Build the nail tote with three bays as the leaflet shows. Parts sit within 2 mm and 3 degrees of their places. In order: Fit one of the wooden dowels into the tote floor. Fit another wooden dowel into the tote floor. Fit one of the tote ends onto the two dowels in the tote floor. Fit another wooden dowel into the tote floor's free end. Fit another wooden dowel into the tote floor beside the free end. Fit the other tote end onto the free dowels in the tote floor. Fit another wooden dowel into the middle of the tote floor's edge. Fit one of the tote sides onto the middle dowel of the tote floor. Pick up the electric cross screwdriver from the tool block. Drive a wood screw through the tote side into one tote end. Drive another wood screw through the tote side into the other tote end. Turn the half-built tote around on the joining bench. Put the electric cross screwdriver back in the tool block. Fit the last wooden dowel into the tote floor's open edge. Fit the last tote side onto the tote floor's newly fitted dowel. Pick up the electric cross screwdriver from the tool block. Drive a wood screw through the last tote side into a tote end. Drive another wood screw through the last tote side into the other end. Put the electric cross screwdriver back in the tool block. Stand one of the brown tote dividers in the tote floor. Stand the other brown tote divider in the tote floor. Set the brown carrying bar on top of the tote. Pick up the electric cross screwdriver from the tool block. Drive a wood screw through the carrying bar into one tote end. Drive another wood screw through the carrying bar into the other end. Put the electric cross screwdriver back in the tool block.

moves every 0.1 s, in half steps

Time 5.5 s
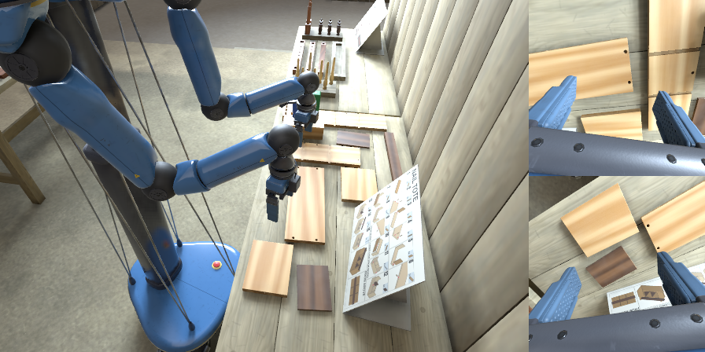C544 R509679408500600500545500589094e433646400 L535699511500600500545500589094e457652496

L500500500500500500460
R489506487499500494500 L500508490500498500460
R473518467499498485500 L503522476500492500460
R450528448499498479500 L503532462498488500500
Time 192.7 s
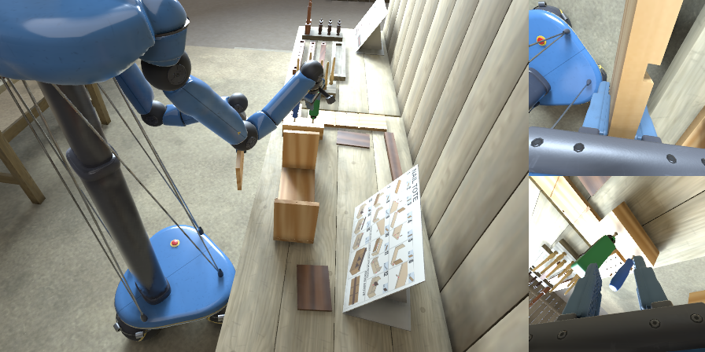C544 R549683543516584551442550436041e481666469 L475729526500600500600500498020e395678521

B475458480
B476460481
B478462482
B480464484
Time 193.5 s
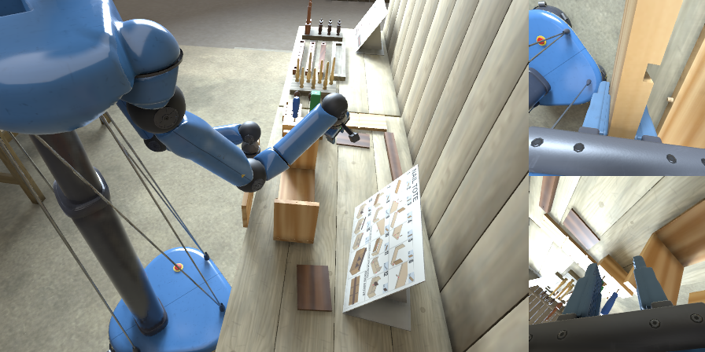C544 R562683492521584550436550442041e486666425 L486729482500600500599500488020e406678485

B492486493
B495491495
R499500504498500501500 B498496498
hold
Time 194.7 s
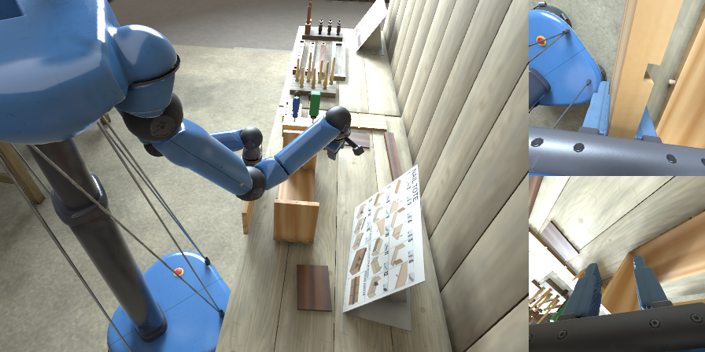C544 R560695481515590540443541428041e486667419 L487729476500600500599500486020e408678480

R473608464459462503500
R473608462459460503500
R470604461462460505500
R469598465469460507500
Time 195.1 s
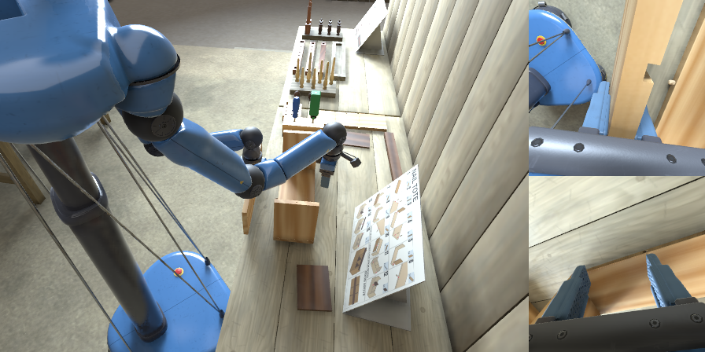C544 R554719473504599514468515406070e485666421 L487729476500600500599500486020e408678480

R473580472476466505500
R481558478482474501500
R488530489489486499500
hold
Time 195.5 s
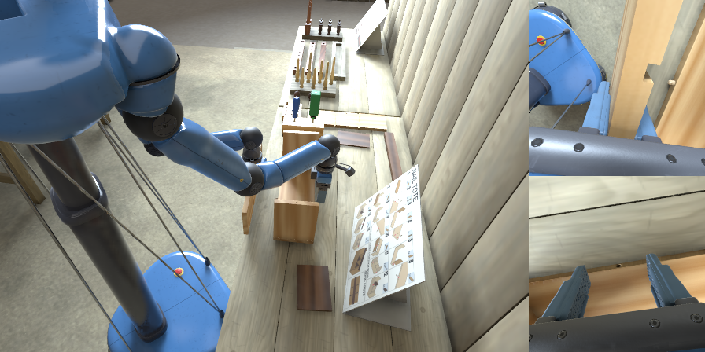C544 R550733468500600500487500401070e485666422 L487729476500600500599500486020e408678480

R499498498500500500500
hold
R500502500 L504498499
R501522502 L527506499
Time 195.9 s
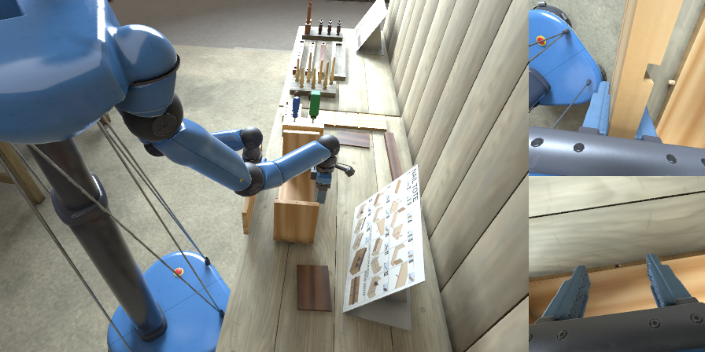C544 R550733468500600500487500401070e485666422 L488730476500600500599500486020e408678480

R501542504 L551516498
R501550502 L565520496
R500548500 L567520495
R494532502 L551512496
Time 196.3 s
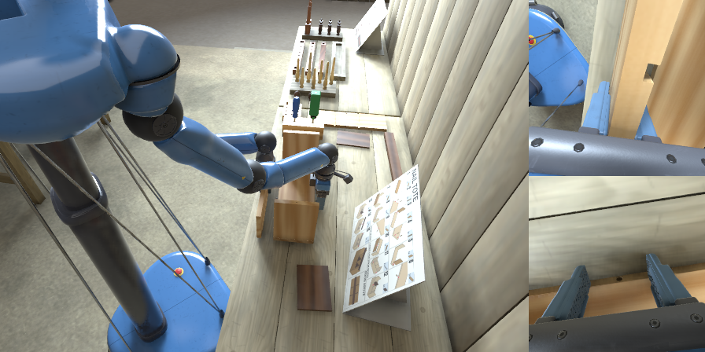C544 R550743469500600500487500401070e487664424 L500734475500600500599500486020e421673480

R490514501 L532504497
R490504501 L520500496
L514496498
R496498501501500502500 L514496498499498498500
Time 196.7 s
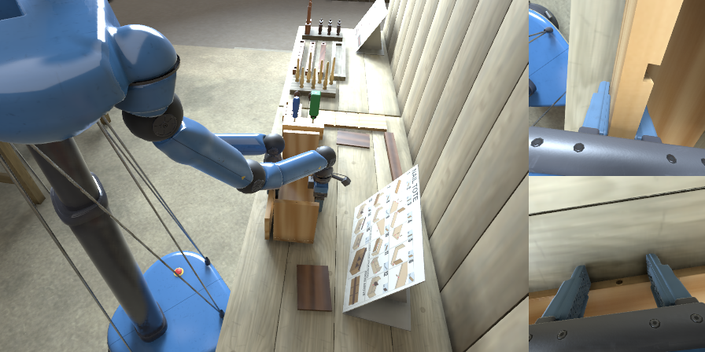C544 R549745469500600500487500401070e486665424 L506735474500600500599500486020e426670479

R496500499 L514496498
R494500500 L512496499499500498500
L516494498
R492500500
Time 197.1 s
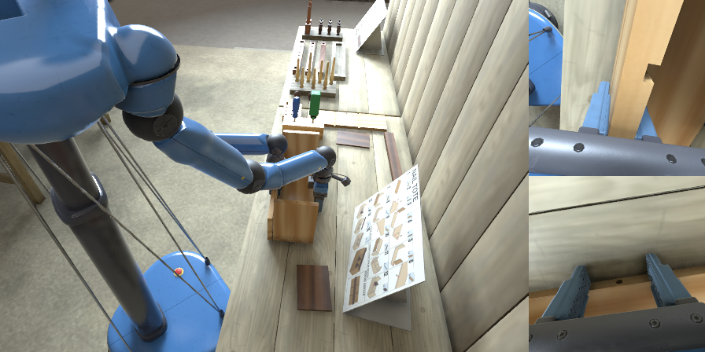C544 R549745469500600500487500401070e486665424 L508735474499600500599501487020e429669479

hold
hold
R489502499499500504500 L514492498500500492500
R485502500 L520492496
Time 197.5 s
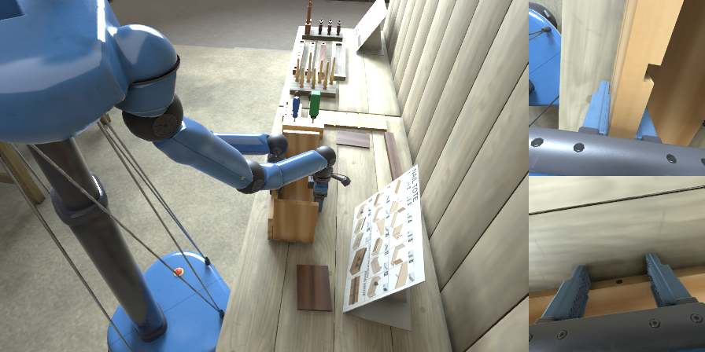C544 R549745469500600500487500401070e486665424 L508735474500600500599500487020e429669479

R483504499499500504500 L524490497500500492500
R479504500500500506500 L526490497499500490500
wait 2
R488502501499500504500 L512496499499500496516
R496500501501500502500 L502498499499500498500
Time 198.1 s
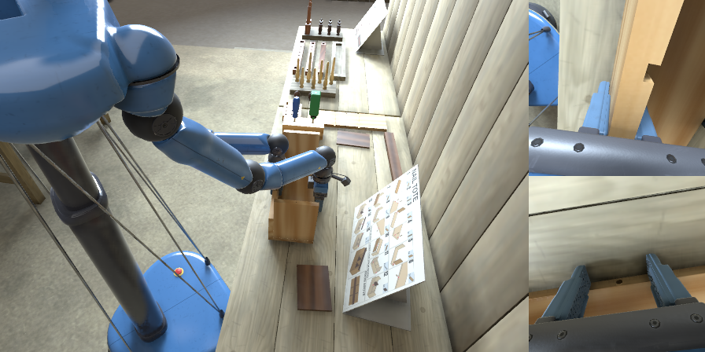C544 R549745469501600500487500401070e486665424 L509735474500600500599500487021e429668479

R498500501 L500500500
L498502499500500500500
hold
R500498500 L498498501
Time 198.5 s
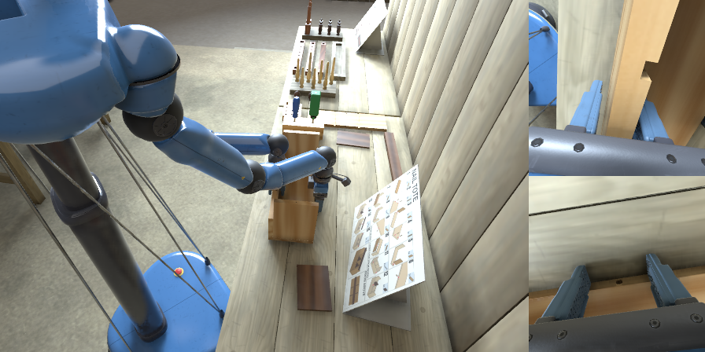C544 R549745469500600500487500401070e486665424 L509735474500600500599500487036e429668479

hold
L498500501
hold
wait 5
R499498502
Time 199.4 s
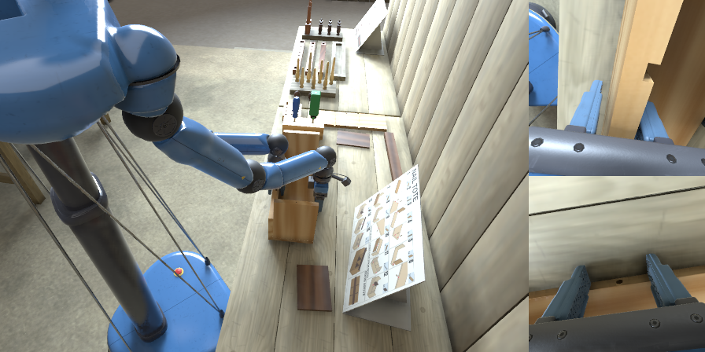C544 R549745469500600500487500401070e486665424 L509735474500600500599500487036e429669479

hold
R498500501
hold
R502494499 L500484500
R508482498 L500460500
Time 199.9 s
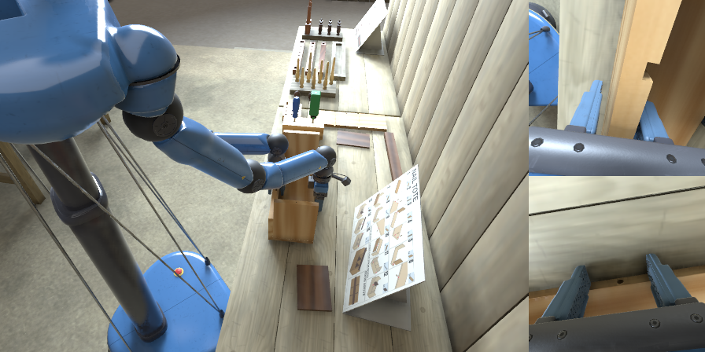C544 R549745469500600500487500401070e486665424 L509734474501600500599499487036e429669479

R510466497 L498434501
R504450499 L498410501
R500448500 L500408500500498500500
R500458500 L500428500
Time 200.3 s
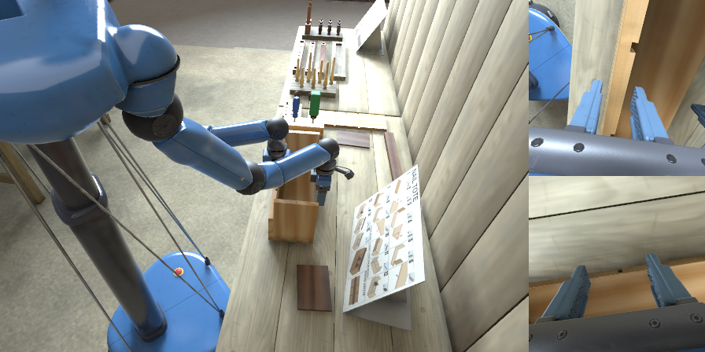C544 R550735469500600501487501401070e485666423 L509717474501600500599499487036e429669479

R501472502500504500500 L497450503498490494500
R502480506502512499500 L493464506493474483500
R503478510504520499500 L485470513489460476500
R506470513504526499500 L473470520487450475500
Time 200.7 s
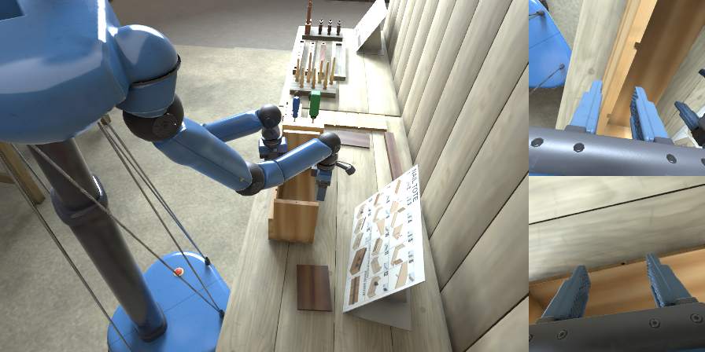C544 R551730470500600502478502402070e485666423 L507708476512599497599488505036e423672480

R511464516504532499500 L460474528485442477500
R513462517504536499500 L449480533484438482500
R516462518502538499500 L441492540486436487500
R521458521502542499500 L434502546486436494500
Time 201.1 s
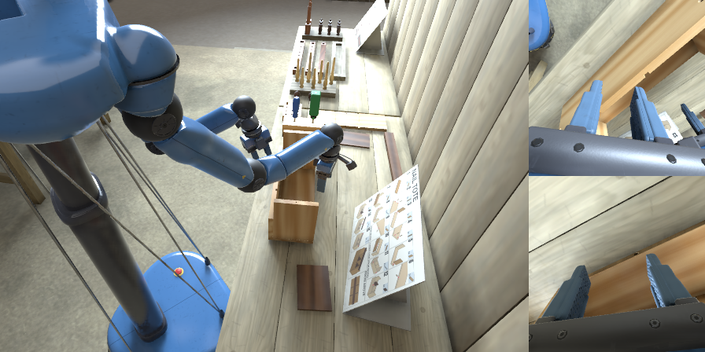C544 R553722474502600504453505412070e487664425 L496704483529596495583477551036e406679483

R523454521502544499500 L429510551487436498500
R523452523501544498500 L424518555488436501500
R523448523503544497500 L419524558489434505500
R526446524503544497500 L416526561490434507500
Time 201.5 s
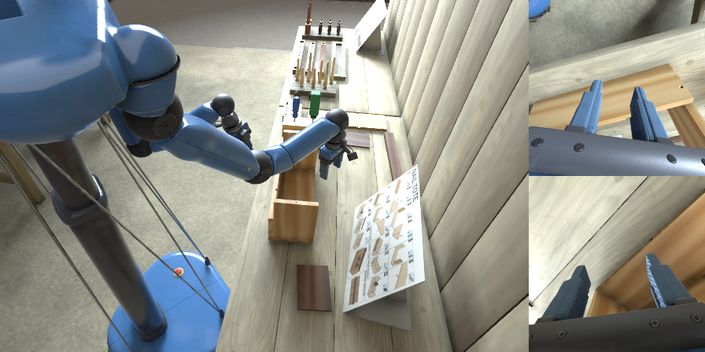C544 R559711479505600505427507432070e491659428 L480707495530596501548484586036e389681483

R528442525505546496500 L412528563490436509500
R526440526507546494500 L408530564490436509500
R526436526507544494500 L403530561491434511500
R527430528509544493500 L398528558493434510500
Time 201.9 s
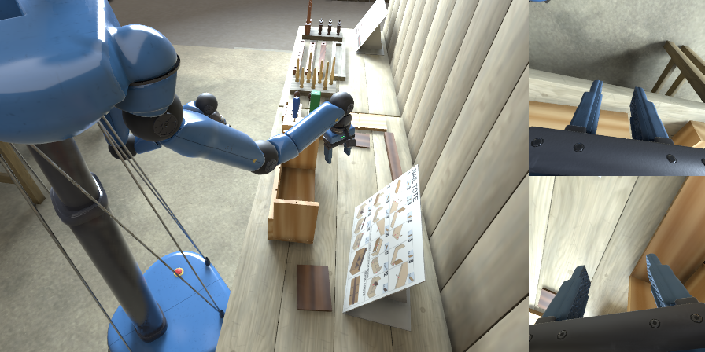C544 R564698484511599507409513462070e495654433 L459713509521598506502494600036e376681479

R527428528510544491500 L395524555493434510500
R527424528512542490500 L394520551492434509500
R524428526514536492500 L404516542494442508500
R517440522512528492500 L421510529495454505500
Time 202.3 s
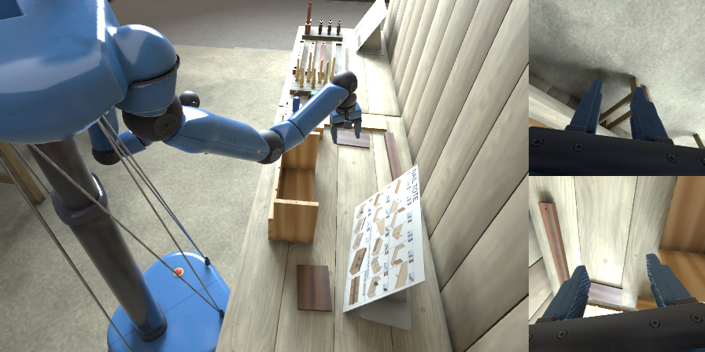C544 R570682491520597511402521493070e499648437 L437718520512599508455499589036e366680471

R510462514507518496500 L449506517497470503500
R505482505 L477502508501486502500
hold
hold
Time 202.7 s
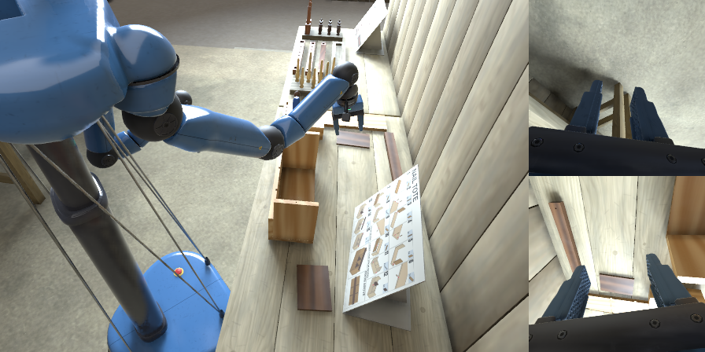C544 R572677492523597512403523502070e499646438 L430719522510599508443499582036e364679467

R500502500
hold
hold
hold
hold
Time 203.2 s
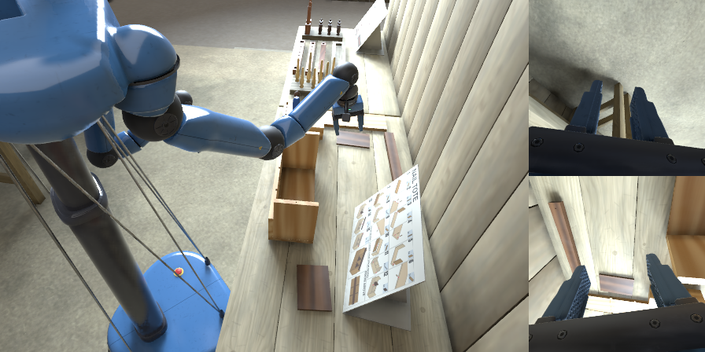C544 R572677492523597512403523502070e499646438 L430719522509599508443499582036e365679467

B501502499
B502507498
B504513495
B506520492
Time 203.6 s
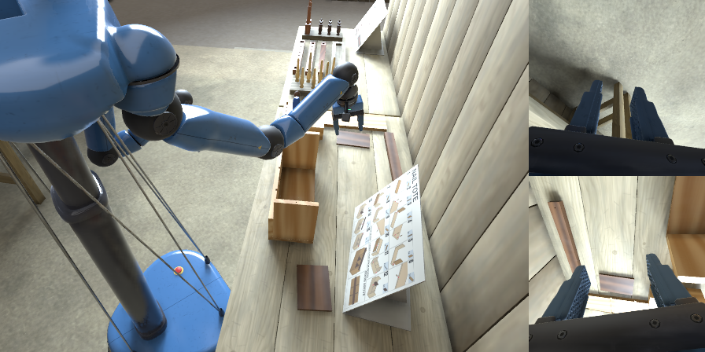C544 R572677493523597512403522502070e499646440 L430719524509599509444498583036e364679470

R497500505499500498500 B508527489
B509534487
B511539484
B513544482
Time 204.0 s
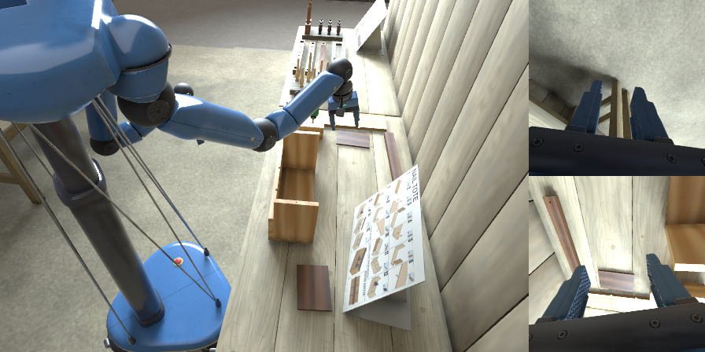C544 R569677500524597511403523506070e494647450 L429719537510599508447498585036e361679486

B515549479
B517554478
B518558476
B519561475
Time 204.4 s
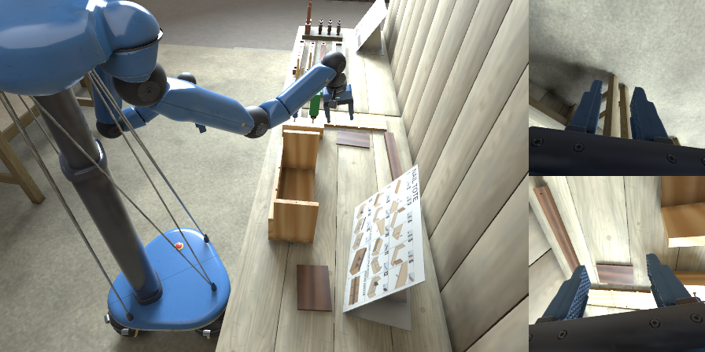C544 R567677512524596510404523513070e489647467 L430719558510599507453498588036e358679511

B519563474
B520565473
R500500500 B521567472
B521568472
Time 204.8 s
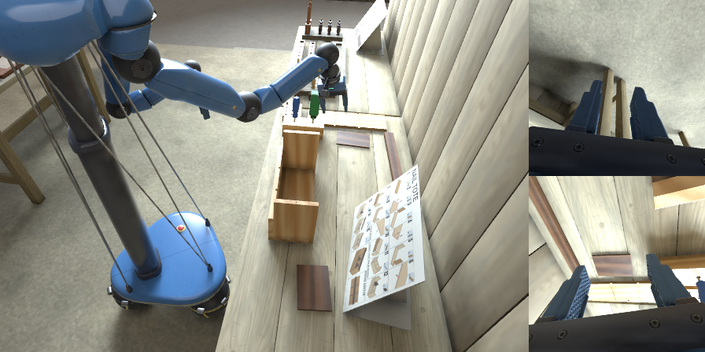C544 R565677527525596507405523521070e483647488 L432719583511599506460498592036e357679543

B521568472
B521567472
B520566473
B519564474
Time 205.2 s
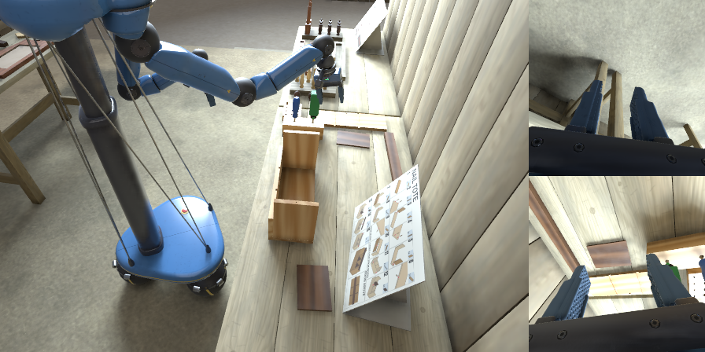C544 R564677542526597505407523529070e479647510 L436719610511599505468499595036e358679576

B518561475
B518558476
B516554478
B515549480
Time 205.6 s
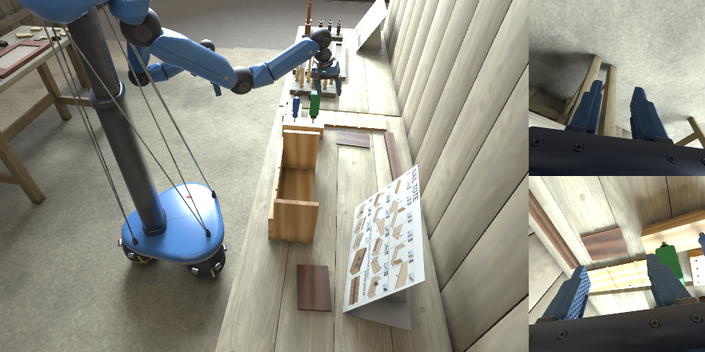C544 R564677555526596503409523535070e477647529 L442719632512599504475499597036e362679604

B513544482
B512539484
B510533486
B508527489
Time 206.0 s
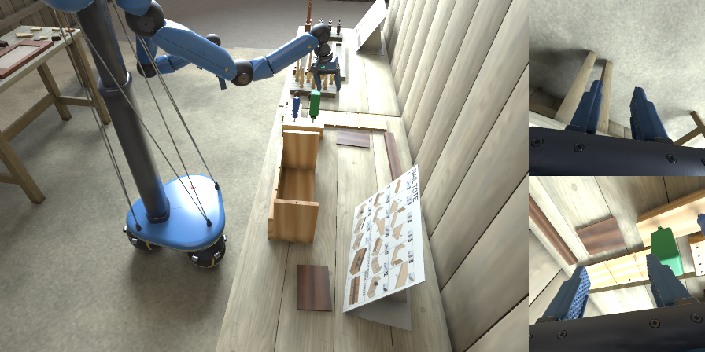C544 R565677564526597502411523540070e477647543 L447719647512599504480499598036e365679623

B505520492
B504513494
B502507497
hold
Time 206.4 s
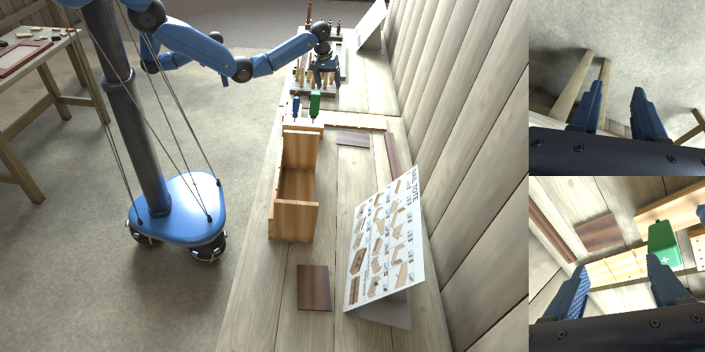C544 R565677568526597501412523542070e477647548 L449719653512599503482499598036e367679630

hold
hold
hold
hold
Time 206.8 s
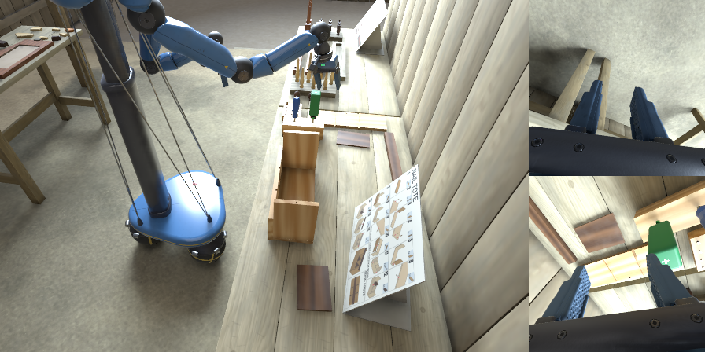C544 R565677567526597502412523542070e477647547 L449719652512599504482498598036e367679630

R500500503500504500510
R496498511503518500500
R491496518508536501500
R491498521513552502500
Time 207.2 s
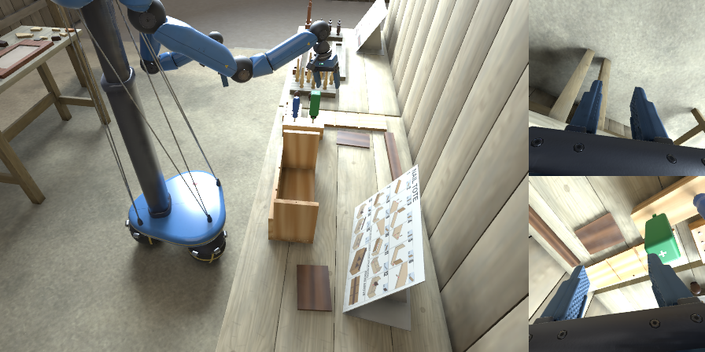C544 R565677569526597501419522554079e477647549 L449719653512599504482499598036e367679630

R493500522515562506500
R493502522515564508500
R493504519513564510500
R491508518513566510500
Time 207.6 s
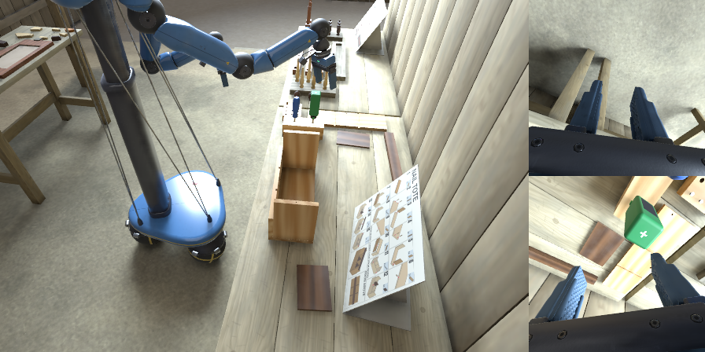C544 R563677574521598500453510587080e478644552 L449719653512599504482499598036e367679630

R489510518513566512500
R482518516510564515500
R475522516507560518500
R468528514504550520500
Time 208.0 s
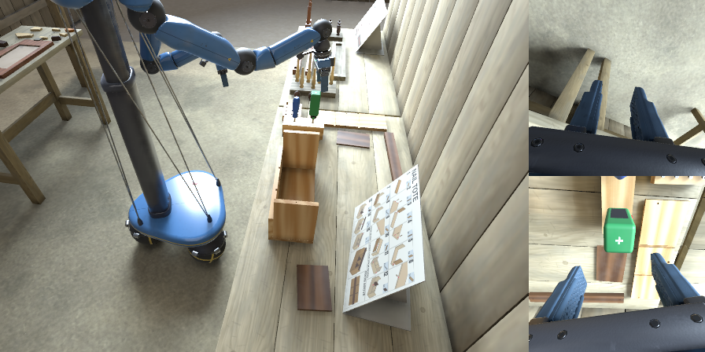C544 R559681578509600499499501600080e480641554 L449719653512599504482499598036e367679630

R467528510503536519500
R478518505502520512500
hold
hold
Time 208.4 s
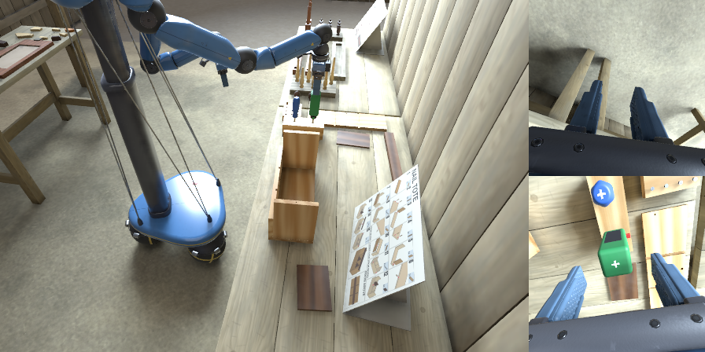C544 R555685579500600500516500599080e480640554 L449719653512599504482499598036e367679630

hold
hold
R500498497
hold
hold
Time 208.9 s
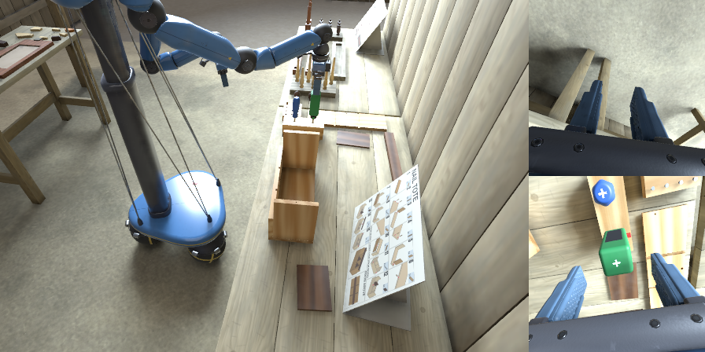C544 R555685579500600500516500599080e480640554 L449719653512599504482499598036e367679630

hold
R499532498
R499568498501498502500
R499592498
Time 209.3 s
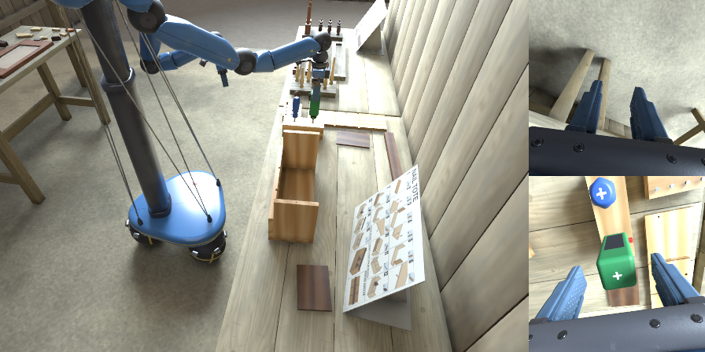C544 R555695578500600500515500599080e479641553 L449719653512599504482499598036e367679630

R500596500500500500500
R500578500
R500550500
R500522500
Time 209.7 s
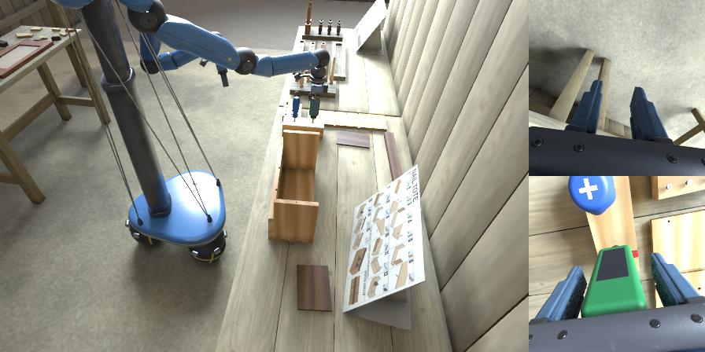C544 R554710578499600500515500599080e479641554 L449719653512599504482499598036e367679630

hold
hold
hold
R497500500500500500460
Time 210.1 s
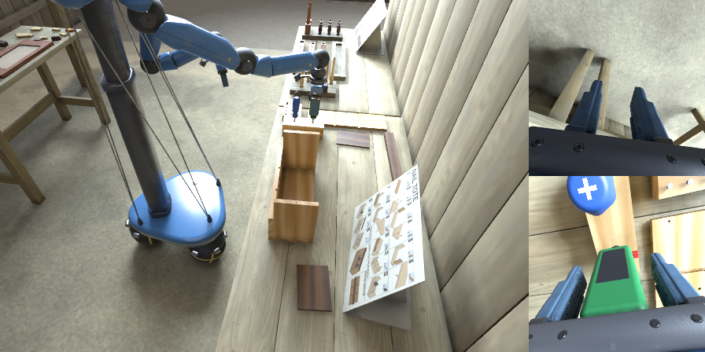C544 R555710578500600500515500599080e479641554 L449719653512599504482499598036e367679630

R497500500500500500460
R500500500500500500460
hold
R500500500500500500460
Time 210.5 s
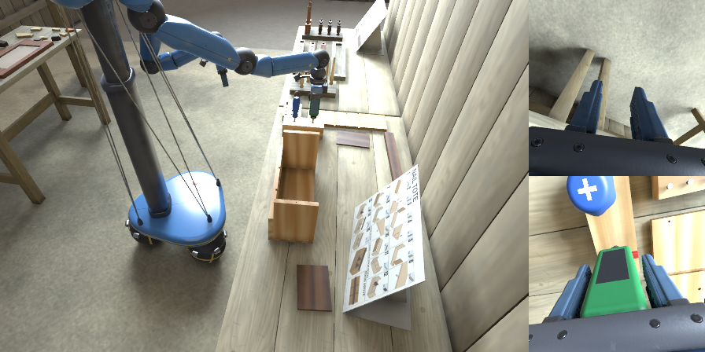C544 R554710578500600500515500599053e479641553 L449719653512599504482499598036e367679630

R500500500500500500460
R500500500500500500460
R500500500500500500490
R500500500500500500490
